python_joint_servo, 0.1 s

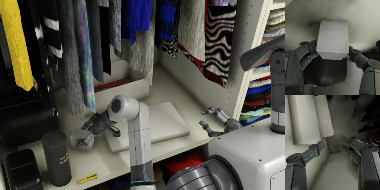R joints -14 15 -33 142 -36 -16 37, 503 -80 119, 91 42 1, 6 -15 99, 32, tips 0 -25 145, 12 24 146, -12 24 146. L joints 41 5 -16 108 -29 -104 -35, 674 346 48, 43 52 -74, -78 62 -2, 56, tips 0 37 146, 12 -36 147, -12 -36 147. Torso joints 89. Camera -199 585 910, 70 -39 -60, -46 -89 4
right.servo_j([-0.249, 0.261, -0.572, 2.487, -0.635, -0.287, 0.642])
right.gripper.move(0.032)
right.move_thumb(0.000, -0.025, 0.145)
right.move_index(0.012, 0.024, 0.146)
right.move_middle(-0.012, 0.024, 0.146)
left.servo_j([0.715, 0.085, -0.281, 1.877, -0.503, -1.820, -0.613])
left.gripper.move(0.056)
left.move_thumb(0.000, 0.037, 0.146)
left.move_index(0.012, -0.036, 0.147)
left.move_middle(-0.012, -0.036, 0.147)
torso.move(0.089)

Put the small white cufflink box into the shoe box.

right.gripper.move(0.031)
right.move_thumb(0.000, -0.024, 0.145)
right.move_index(0.012, 0.024, 0.147)
right.move_middle(-0.012, 0.023, 0.147)
left.gripper.move(0.047)
left.move_thumb(0.000, 0.032, 0.146)
left.move_index(0.012, -0.031, 0.147)
left.move_middle(-0.012, -0.031, 0.147)
